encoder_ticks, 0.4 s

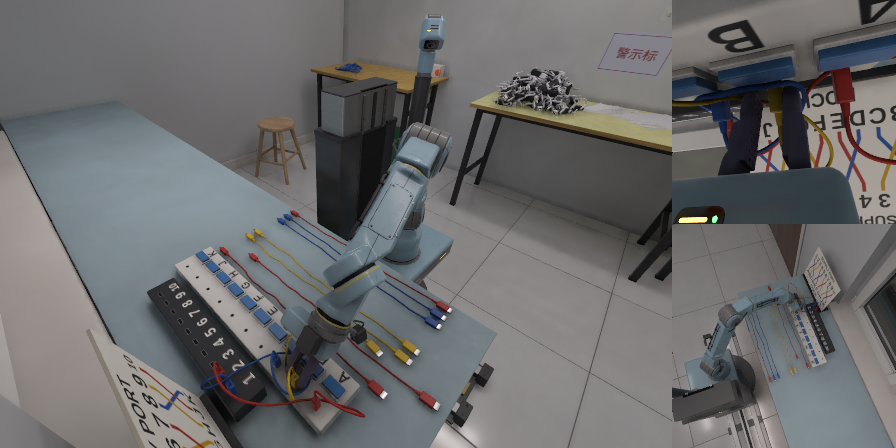R joints 55 33 -20 83 -14 34 16, 269 -636 46, 0 -63 -78, 100 0 0, 19. Torso joints 176. Base. Camera 478 -781 555, -55 58 -60, 72 70 2
2679,2418,1824,2991,1887,2434,2232,19,176,0,0,2048

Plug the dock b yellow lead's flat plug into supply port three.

2645,2360,1804,3016,1865,2483,2234,19,176,0,0,2048
